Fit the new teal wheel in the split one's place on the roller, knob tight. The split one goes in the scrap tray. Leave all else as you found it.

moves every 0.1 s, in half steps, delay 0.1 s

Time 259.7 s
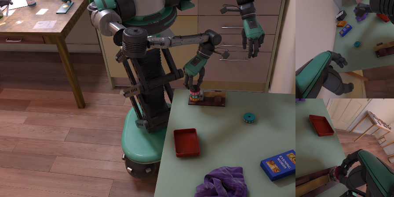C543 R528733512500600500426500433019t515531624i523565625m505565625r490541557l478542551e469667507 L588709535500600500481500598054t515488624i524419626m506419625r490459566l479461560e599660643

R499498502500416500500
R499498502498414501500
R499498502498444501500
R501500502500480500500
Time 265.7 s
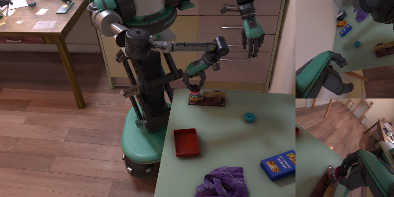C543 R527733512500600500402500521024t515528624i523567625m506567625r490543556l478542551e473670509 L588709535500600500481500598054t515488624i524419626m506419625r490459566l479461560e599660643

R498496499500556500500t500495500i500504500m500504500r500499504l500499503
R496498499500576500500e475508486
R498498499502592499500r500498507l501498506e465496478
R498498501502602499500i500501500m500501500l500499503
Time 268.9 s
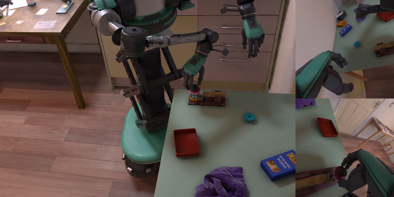C543 R528733512500600500415500447033t515523624i523571625m506571625r490540566l479539560e470668507 L588709535500600500481500598054t515488624i524419626m506419625r490459566l479461560e599660643

hold
hold
Rt500499500i500501500
R500500500500498500500t500505500i500495500m500495500
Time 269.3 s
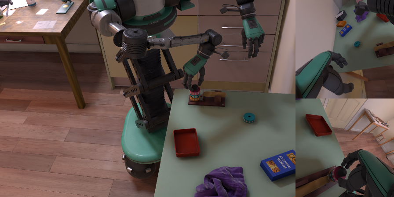C543 R527733513500600500413500451033t515523624i523571625m506571625r490540566l479539560e470668508 L588709535500600500481500598054t515488624i524419626m506419625r490459566l479461560e599660643

R500500500500496500500t500510500i500490500m500490500
R500500500500496500500t501503500i500499500m500499500r500500499
Rt501510498i500497499m500496498r500500497l500501498
Rt502517495i499493498m500493497l501500497
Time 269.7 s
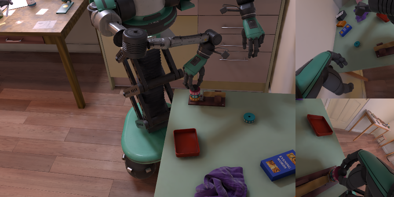C543 R527733513500600500414500449023t515529624i524567625m506566625r490540565l478539559e470668507 L588709535500600500481500598054t515488624i524419626m506419625r490459566l479461560e599660643

R500502500t502520494i499491498m500491497r500500497l501501497
R498502501500494500500t502519494i499490498m500490497r500500497l501501497
R498502501500484500500t502519494i499489497r500500497
R500502500500472500500r500500497l500500498
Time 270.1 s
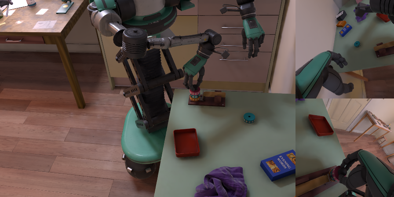C543 R527733513500600500417500444019t516531624i524565625m506564625r490541561l479540555e470668507 L588709535500600500481500598054t515488624i524419626m506419625r490459566l479461560e599659643

R500504500500462500500i498490497r500500497l500500498
R500502500500450500500
R501502502500436500500r500501497l500501498
R501502502500422500500
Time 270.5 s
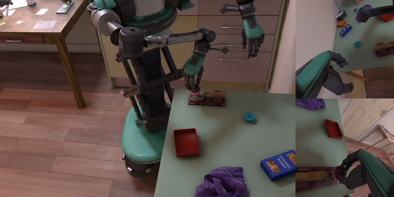C543 R528733513500600500442500418019t516531624i524565625m506564625r490541558l479541553e466664505 L588709535500600500481500598054t515488624i524419626m506419625r490459566l479461560e599660643

R501502502500406500500
R499502502500396500500r500501499l500501499
R499500502500394500500
R499502502500394500500
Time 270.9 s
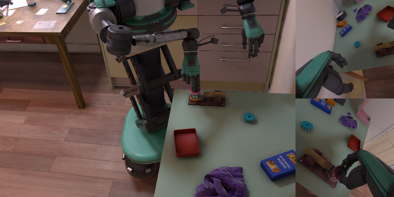C543 R528733513500600500521500402019t516531624i524565625m506564625r490542557l478542551e453658500 L588709535500600500481500598054t515488624i524419626m506419625r490459566l479461560e599659643

R499502504500394500500t501519493r499501499
R497502505499396498500
R497502503499398498500
R496502501500404500500
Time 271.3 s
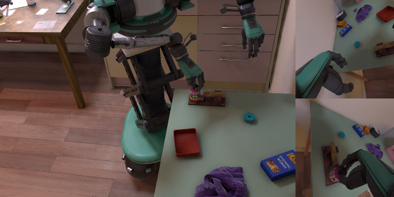C543 R527733513500600499583500444018t516531623i524565625m506564625r489543556l478542551e434656497 L588709535500600500481500598054t515488624i524419626m506419625r490459566l479461560e599659643

R496502501500410500500
R498502501502418499500
R498502499502424499500
R497502497500426500500
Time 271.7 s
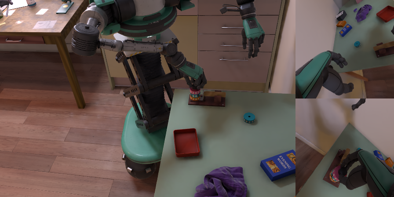C543 R527733514500600500600500494018t516531623i524565625m506564625r489543556l478542551e427652497 L588709535500600500481500598054t515488624i524419626m506419625r490459566l479461560e599659643

R497502497500426500500
R499504498500420500500
R498502499501410502500
R498502499502402501500
